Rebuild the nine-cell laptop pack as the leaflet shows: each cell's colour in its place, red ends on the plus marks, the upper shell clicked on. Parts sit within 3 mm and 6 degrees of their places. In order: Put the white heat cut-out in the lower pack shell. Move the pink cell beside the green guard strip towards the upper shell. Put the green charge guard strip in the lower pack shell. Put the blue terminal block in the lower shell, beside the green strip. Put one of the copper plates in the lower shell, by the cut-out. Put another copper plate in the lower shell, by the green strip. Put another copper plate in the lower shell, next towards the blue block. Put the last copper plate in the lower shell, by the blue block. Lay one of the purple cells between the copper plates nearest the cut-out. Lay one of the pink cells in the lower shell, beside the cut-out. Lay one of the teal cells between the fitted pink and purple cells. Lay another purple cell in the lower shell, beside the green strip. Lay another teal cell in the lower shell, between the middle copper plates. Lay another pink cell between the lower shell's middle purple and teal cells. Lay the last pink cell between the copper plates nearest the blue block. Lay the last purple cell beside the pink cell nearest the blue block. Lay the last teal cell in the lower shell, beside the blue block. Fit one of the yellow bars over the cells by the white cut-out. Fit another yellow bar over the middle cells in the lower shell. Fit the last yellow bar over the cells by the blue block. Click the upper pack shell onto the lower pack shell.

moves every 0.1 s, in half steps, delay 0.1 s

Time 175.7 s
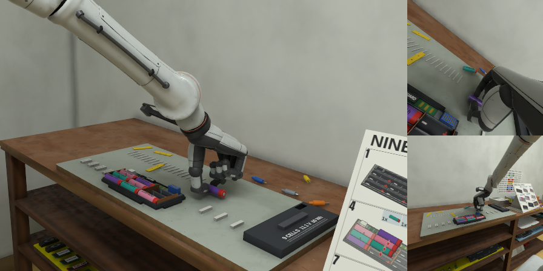C516 R508602491502600503568496573001t525550654i526582656m509562596r486557586l470556577e413486413

R479462493495500504500m500500496r499501496l500501497
R460470491492500506500
R439472485489502510500m500501497r500502498l500501498
R424478481488502512500
R417490480486502513500
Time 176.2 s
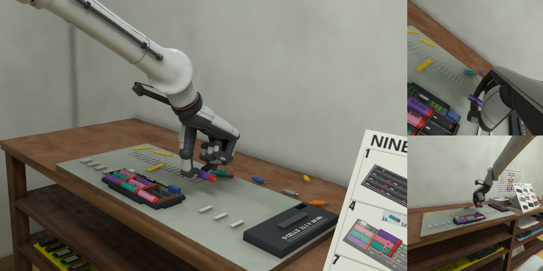C516 R500593488498600498569502572002t525550654i526582657m509562590r486558581l469558573e405484408

R419504479485502514500m500501499r499502499l500501500
R421518480485500514500
R431526482486500513500
R454526487492500511500
R474520493495500507500
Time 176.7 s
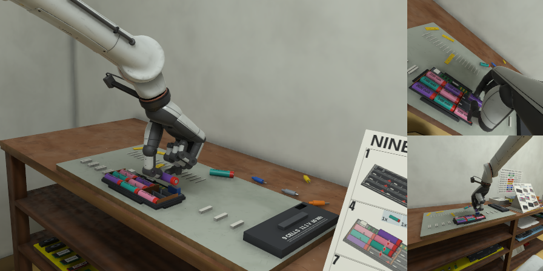C516 R478594483488598487569518570002t525550654i526582657m509564589r485561580l469560572e397482403

hold
hold
R499500498
hold
R499502498504502505500
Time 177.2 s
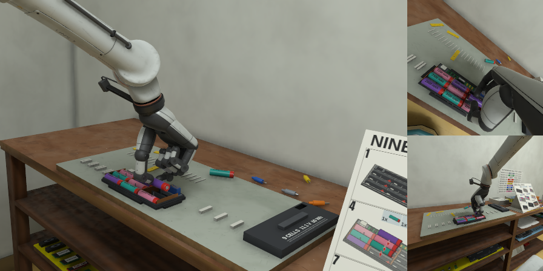C516 R475597482485598484569522569002t525550654i526582657m509564589r485561580l469560572e397482403

R500504496514504515500
R502508495516506519500
R501508497
R502506499
R503504496
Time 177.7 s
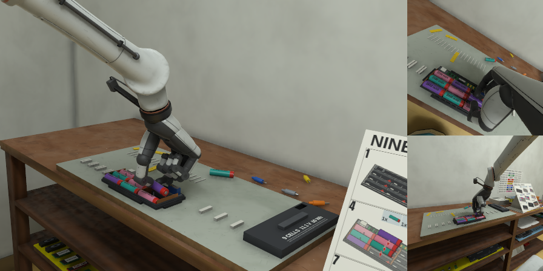C516 R475599482475597493568523569002t525550654i526582657m509564589r485561580l469560572e399482404

R502504495497500495500
R498508496487500486500
R497508499483500484500
R498508501
R499504498496502497500
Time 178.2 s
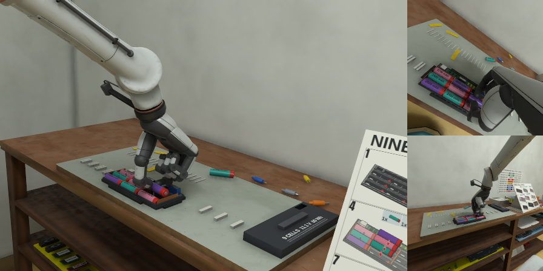C516 R475600482483598486570522568002t525549654i526582657m509564589r485561580l469560572e398482404

hold
hold
hold
hold
Rt501507498i501493497
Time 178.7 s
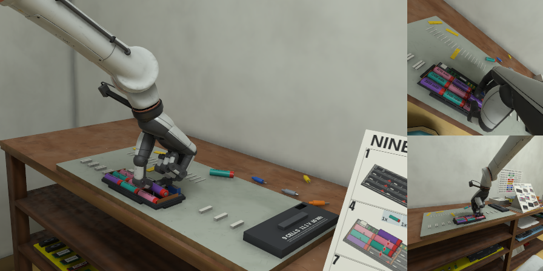C516 R475600482484598485570522568002t524549654i526582657m509564589r485561580l469560572e398482404

Rt500503499i500497499
Rt500499500i500501500
Rt500499500
Rt500498500i500503500
Rt500498500i499503500
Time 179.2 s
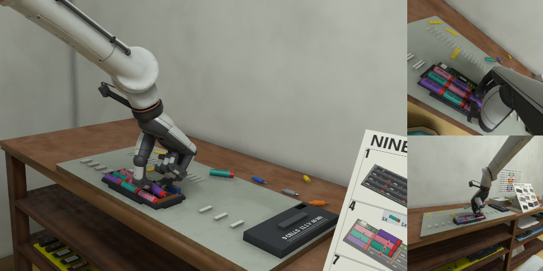C516 R475600482484598485570522568004t524548655i526582657m509564589r485561580l469560572e398482404

R501500497t501495499i499507500m500499502r500499501l500499501
Rt500497500i498508501m500499508r500500505l501497504
Rm500499508r500498505l502496506
Ri499504500m500500509r500498510l501499506
Rt500501500m500500508l501499503
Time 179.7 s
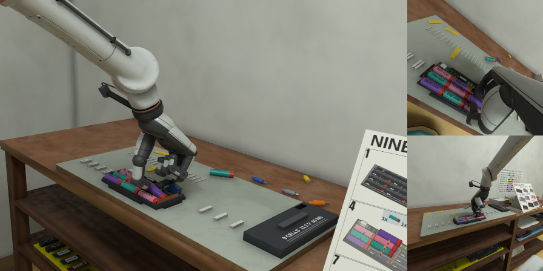C516 R475600482484598485571522567012t524544654i525590657m509562595r486560584l469557576e398482404

Rm500499507r500499507l500500502
R501496497m500500503r500500503l500500502
R501486497i500499500m500500503r500500502l501500502
R500476500i500498500l501500502
R500466500i500497500l501500502
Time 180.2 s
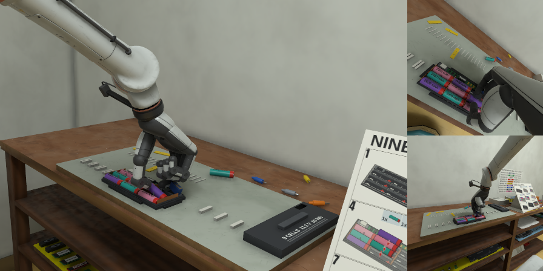C516 R475599482484597485571522567011t524544654i524592656m509562604r486558593l469556581e397482404

R501460502500498500500l500500502
R513470514502494499500l500500502
R528488531503488496500i500499500
R547502551506478495500
R563502565510472493500
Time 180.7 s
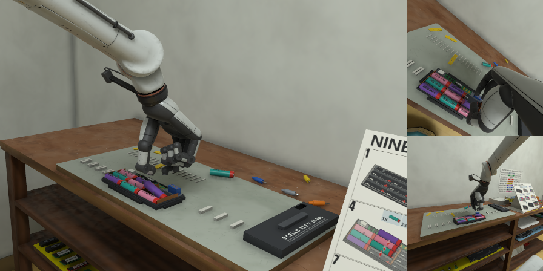C516 R478592485486598485568520571010t524545654i525590657m509562605r486558593l469556584e398482404

R571502572514468491500
R573502573515468490500
R573500573516470492500
R573500573516470492500
R573502571517470494500
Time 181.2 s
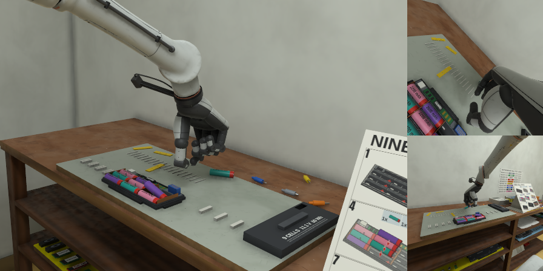C516 R497593505496600492545509589010t524545654i525589657m509562605r486558593l469556584e415487418

R568500567517470494500
R555500553513476496500
R538498537512484497500
R518498518
R504498505
